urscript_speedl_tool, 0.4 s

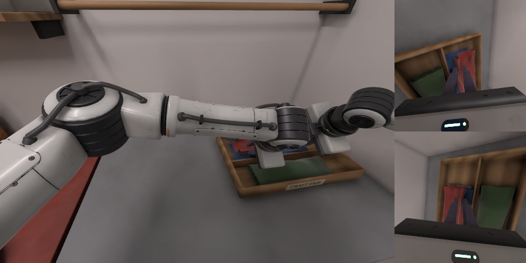R 340 353 410, 7 82 57, 13 56 -82, 16. L 180 354 379, 11 77 63, -12 -62 78, 16. Base. Camera 412, 0 60 80, 100 0 0

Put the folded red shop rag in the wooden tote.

speedl(in_tool([0.000, 0.000, -0.047, 0.00, 0.00, 0.00]), a=5) # right
rq_move(224) # right
speedl(in_tool([0.002, 0.000, -0.046, -0.01, 0.01, -0.01]), a=5) # left
rq_move(223) # left
set_base([0.000, 0.000, 0.000])
